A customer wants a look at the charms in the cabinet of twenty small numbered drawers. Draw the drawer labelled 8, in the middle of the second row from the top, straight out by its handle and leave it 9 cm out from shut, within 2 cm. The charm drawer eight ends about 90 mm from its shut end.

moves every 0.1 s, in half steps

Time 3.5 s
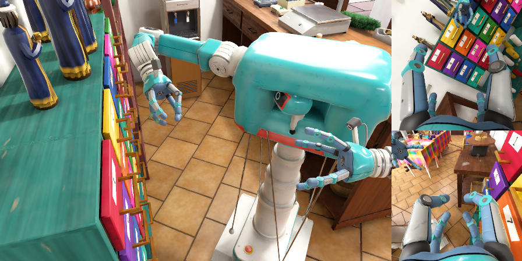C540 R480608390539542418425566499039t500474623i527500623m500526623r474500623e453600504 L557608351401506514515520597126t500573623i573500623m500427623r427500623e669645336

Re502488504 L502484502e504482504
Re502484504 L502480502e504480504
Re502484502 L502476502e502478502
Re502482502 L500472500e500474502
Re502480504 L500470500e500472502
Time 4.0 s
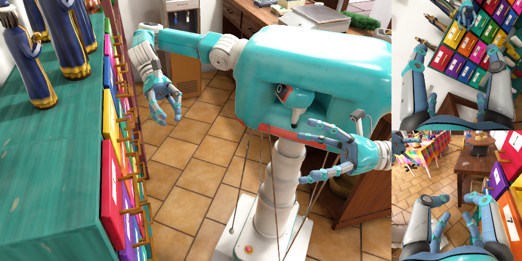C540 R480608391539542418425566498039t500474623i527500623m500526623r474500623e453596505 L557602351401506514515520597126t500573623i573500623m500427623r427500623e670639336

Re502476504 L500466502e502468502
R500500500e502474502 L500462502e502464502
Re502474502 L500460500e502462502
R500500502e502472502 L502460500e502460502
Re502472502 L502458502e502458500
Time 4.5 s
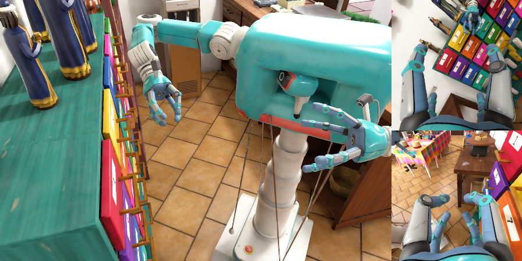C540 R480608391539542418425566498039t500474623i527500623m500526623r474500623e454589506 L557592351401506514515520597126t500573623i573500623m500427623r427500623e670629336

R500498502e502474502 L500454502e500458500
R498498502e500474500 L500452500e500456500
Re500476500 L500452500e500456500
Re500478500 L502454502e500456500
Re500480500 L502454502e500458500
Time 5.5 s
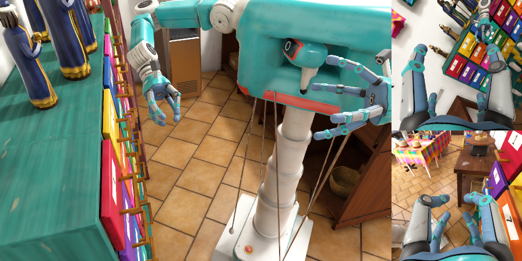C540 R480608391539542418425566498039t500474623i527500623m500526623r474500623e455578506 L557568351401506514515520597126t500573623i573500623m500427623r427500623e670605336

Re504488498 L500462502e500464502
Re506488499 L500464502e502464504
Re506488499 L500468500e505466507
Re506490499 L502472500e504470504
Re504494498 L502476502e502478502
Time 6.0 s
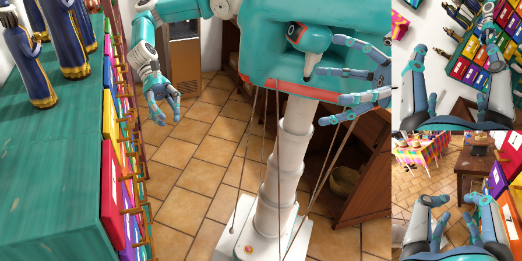C540 R480608390539542418425566498039t500474623i527500623m500526623r474500623e456575506 L557560351401506514515520597126t500573623i573500623m500427623r427500623e670596337

R500496502e504496500 L500480502e500482500
Re502496500 L500482500e500486500
L500486500e500488500
L502490500
hold
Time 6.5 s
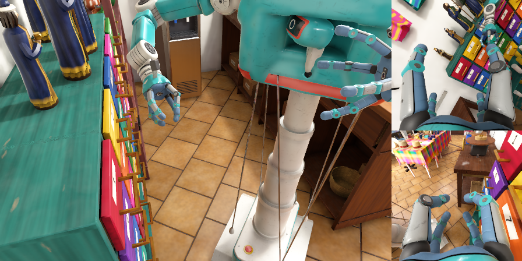C540 R480608391539542418425566498039t500474623i527500623m500526623r474500623e457574506 L557557351401506514515520597126t500573623i573500623m500427623r427500623e670592337

hold
L500496502 E550500
hold
hold
hold
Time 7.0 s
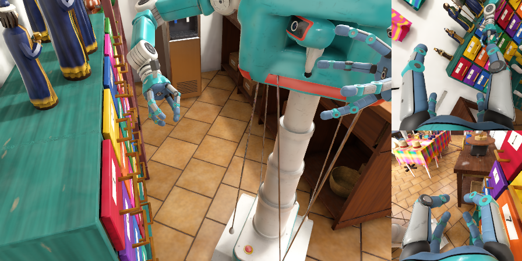C540 R480608391539542418425566498039t500474623i527500623m500526623r474500623e457574506 L557557351401506514515520597126t500573623i573500623m500427623r427500623e670592337

hold
hold
R501500502
R504510514498506499500
R507522525492512498500
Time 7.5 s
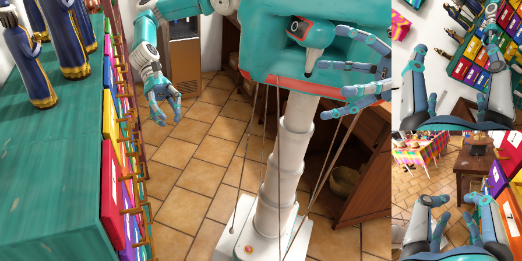C540 R480609392537541416425567500039t500474623i527500623m500526623r474500623e458574507 L556557351401506514515520597126t500573623i573500623m500427623r427500623e670592337

R510534538488520497500
R512544547486528498500
R509542548485532500500
R506538543485532500500e531490538
R502532538487534501500e493460510
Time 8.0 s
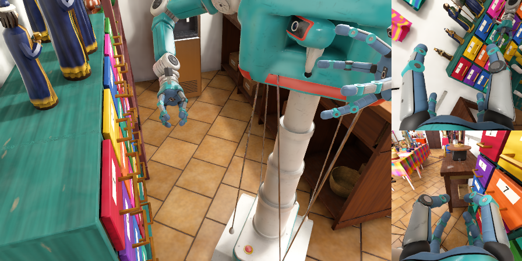C540 R482620404512529405428568511039t500474623i527500623m500526623r474500623e469577520 L557557351401506514515520597126t500573623i573500623m500427623r427500623e670592337

R496530536489534501500e495474505
R492528535491536502500e527516522
R495526534492536500500e550542531
R495522532493536502500e553544527
R492520527493536502500
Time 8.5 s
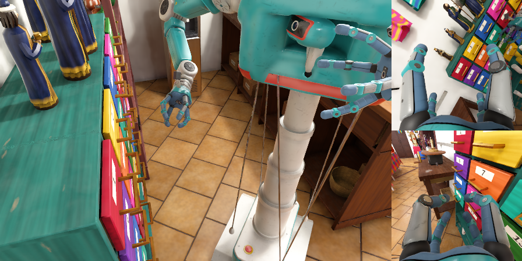C540 R479627413479521405434569530039t500474623i527500623m500526623r474500623e476580525 L557557351401506514515520597126t500573623i573500623m500427623r427500623e670592337

R489518524493536502500
R487516523493536502500
R487516523495536503500
R486516521495536503500
R482512520495536503500
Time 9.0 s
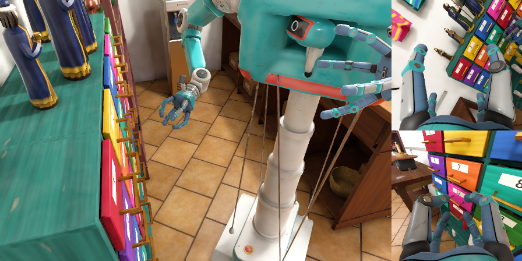C540 R474632419447516416446570547039t500474623i527500623m500526623r474500623e491592529 L557557351401506514515520597126t500573623i573500623m500427623r427500623e670592337

R481512517498536501500
R481510517498536501500
R479508517497536503500
R475508516497538503500
R471508513497538503500
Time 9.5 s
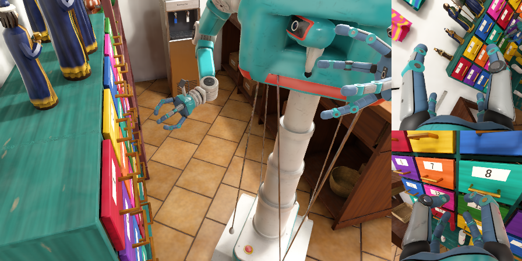C540 R467635424422513439464570561039t500474623i527500623m500526623r474500623e505604526 L557557351401506514515520597126t500573623i573500623m500427623r427500623e670592337

R470506512498536501500
R466504511498536501500
R462502510499536502500
R457502506499536502500
R448500502499530502500
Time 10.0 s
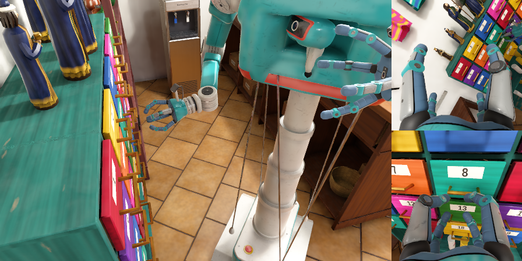C540 R456637428406511468485571569039t500474623i527500623m500526623r474500623e514615516 L557557351401506514515520597126t500573623i573500623m500427623r427500623e670592337

R442498498499522502500e484524460
R441498494500512500500
R447496489500504500500
R459496490
R471496492
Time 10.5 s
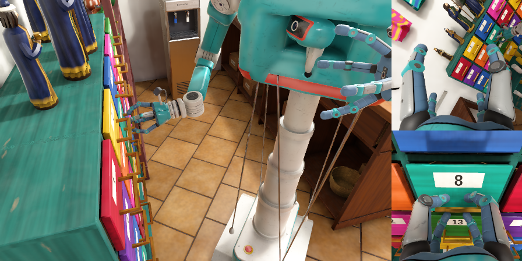C540 R443637426404511476490570570039t500474623i527500623m500526623r474500623e508618509 L557557351401506514515520597126t500573623i573500623m500427623r427500623e670592337

hold
R496496499
hold
hold
Rt500504500i495500500m500496500r504500500
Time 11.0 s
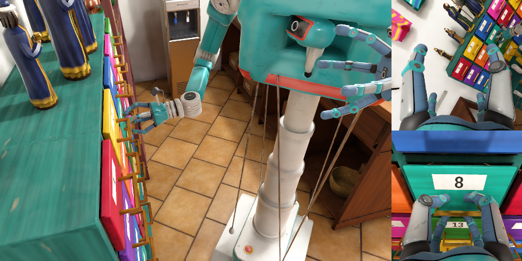C540 R442637425404511476490570570039t500474623i527500623m500526623r474500623e507618508 L557557351401506514515520597126t500573623i573500623m500427623r427500623e670592337

hold
Rt500504500i495500500m500496500r504500500
Rt500505500i494500500m500495500r505500500
Ri495500500
Rt500504500i494500500m500495500r505500500
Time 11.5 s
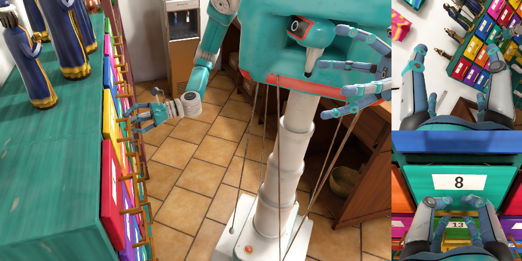C540 R442637425404511476490570570026t500481623i519500623m500520623r480500623e507618508 L557557351401506514515520597126t500573623i573500623m500427623r427500623e670592337

Rt500505500i494500500m500495500r505500500
Ri494500500m500495500r505500500
Rt500505500i494500500m500495500r505500500
Rt500505500i494500499m500495500r505500500
Rt500505500i494500499m500495500r505500500
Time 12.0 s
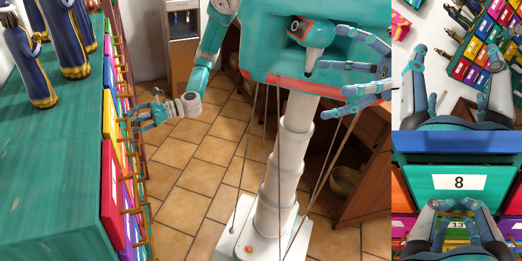C540 R442637425404511476490570570013t500487623i511500623m500514623r486500623e507618508 L557557351401506514515520597126t500573623i573500623m500427623r427500623e670592337

Rt500505500i494500500m500495500r505500500
Rt500505500i495500500m500495500r505500500
Rt500505500i495500500m500495500r505500500
Rt500505500i495500500m500494500r506500500
Rt500506499m500494499r506500499
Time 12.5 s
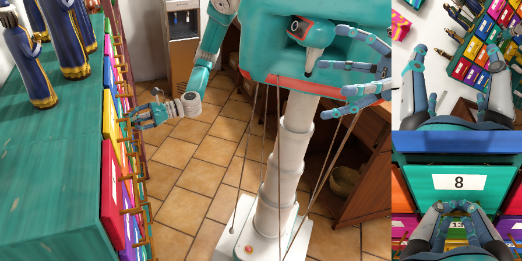C540 R442637425404511476490570570003t500492624i507500625m500509625r492500624e507618508 L557557351401506514515520597126t500573623i573500623m500427623r427500623e670592337

R501498502t500504498i494500497m500495498r504500498
R512498503t500506497i491500495m500492496r508500496
R525498507r507500496
R538498511t500506497i490500496m500492496r508500496
R548500514t500511494i484500492m500485492r514500492
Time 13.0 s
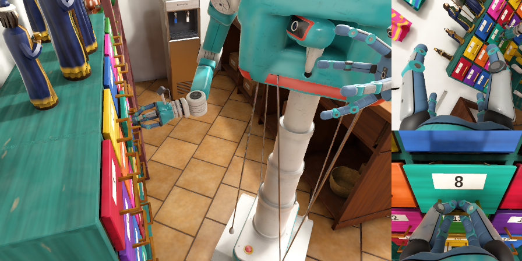C540 R448637427404511476490570570001t500493624i506500625m500508624r493500624e510618510 L557557351401506514515520597126t500573623i573500623m500427623r427500623e670592337

R554498513t500519488i473500481m500474482r525500482
R554498513t500520487i471500479m500473480r527500481
R554500515r526500481e527494516
R553500513t500522484i468500473m500470475r529500476
R542500512t500525481i465500468m500467471r532500472
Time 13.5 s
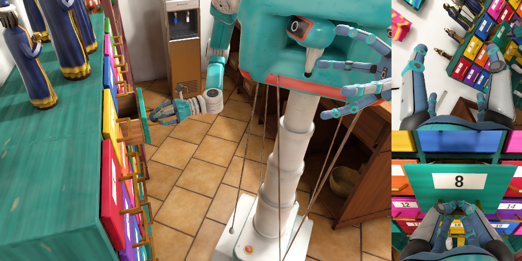C540 R462637430404511476490571570000t500494624i505500625m500506623r495500623e519617514 L557557351401506514515520597126t500573623i573500623m500427623r427500623e670592337

R531498509t500527478i462500463m500464466r535500467
R515498504t500529474i459500457m500462460r537500461
Rt500531471i458500451m500460455r539500456
Rt500527478i461500462m500464465r535500466
Rt500523483i465500469m500468472r531500473
Rt500518487i472500478m500474480r525500480
Rt500507496i489500494m500490494r510500494
Rt500500499i501500500m500501500r499500500
Rt500499500i503500500m500501500r499500500
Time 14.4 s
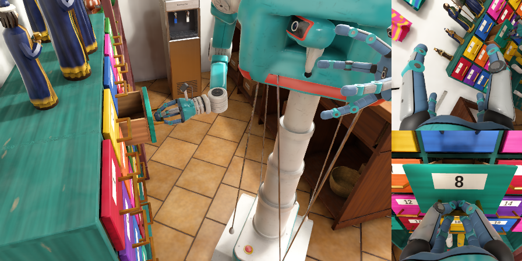C540 R464637431404511476490571570001t500493624i506500625m500507624r493500623e521616515 L557557351401506514515520597126t500573623i573500623m500427623r427500623e670592337

R502498501t500491499i511500498m500509499r491500499
Rt500483499i517500498m500516499r483500499
Rt500480499i523500498m500522499r477500499
Rt500483500r481500501
Rt500490500i512500500m500512500
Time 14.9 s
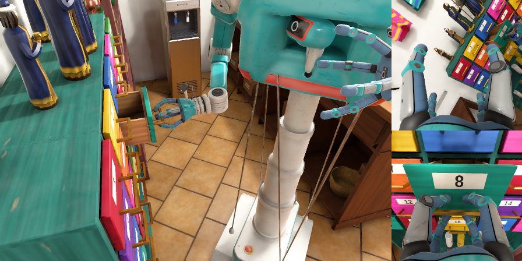C540 R465637431404511476490570570040t500473623i526500623m500526623r474500623e521616515 L557557351401506514515520597126t500573623i573500623m500427623r427500623e670592337

hold
hold
Rr499500500
R502498501
R513500504
R529500508
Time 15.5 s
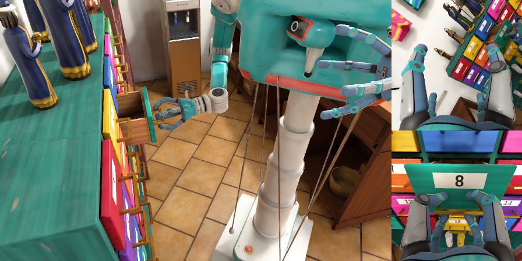C540 R466637431404511476490571570050t500468623i531500623m500532623r469500623e522616515 L557557351401506514515520597126t500573623i573500623m500427623r427500623e670592337

R546498513
R558498516
R562498515
R562498515
R551500512
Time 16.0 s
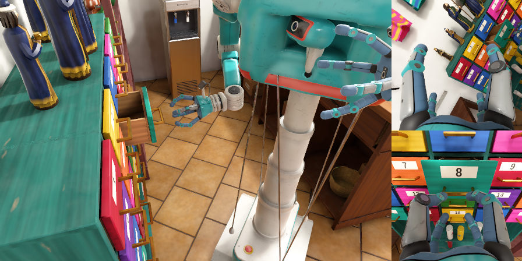C540 R480637435403511476490571570050t500468623i531500623m500532623r469500623e531614518 L557557351401506514515520597126t500573623i573500623m500427623r427500623e670592337

R535500510
R517498505
R506498502
hold
hold
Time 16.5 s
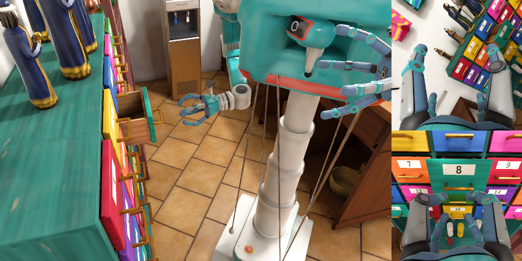C540 R485637436403511476490571570050t500468623i531500623m500532623r469500623e534612519 L557557351401506514515520597126t500573623i573500623m500427623r427500623e670592337

hold
hold
hold
hold
hold
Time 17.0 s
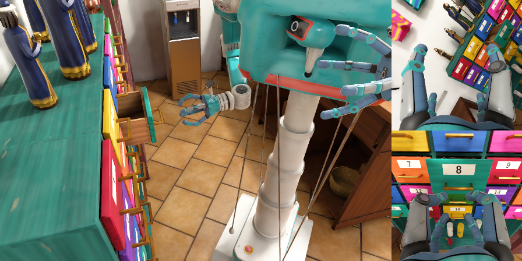C540 R485637436403511476490571570050t500468623i531500623m500532623r469500623e534612519 L557557351401506514515520597126t500573623i573500623m500427623r427500623e670592337

done
